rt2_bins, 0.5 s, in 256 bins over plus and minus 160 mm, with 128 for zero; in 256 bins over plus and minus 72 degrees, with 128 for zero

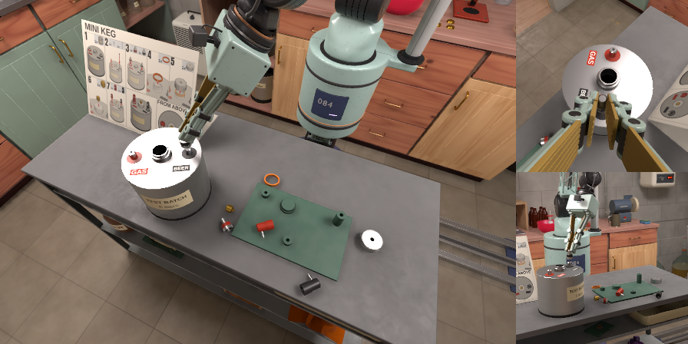R 649 -248 254, 34 -46 -82, -83 -56 -3, 13. Camera 960 50 671, -53 -22 -82, -40 92 1

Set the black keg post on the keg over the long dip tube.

0 127 125 121 127 130 130 245
